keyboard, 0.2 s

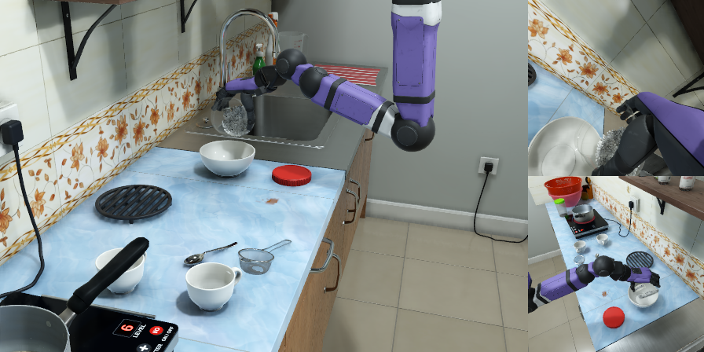R -77 488 1493, -23 95 21, -82 -31 49, 93, tips 15 -10 122, 21 101 120, 4 95 123, -12 94 120, -28 94 103. Base. Camera 645, 1 40 91, 100 -2 0

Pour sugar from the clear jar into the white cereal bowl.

> x15 B 0 -28 0.0
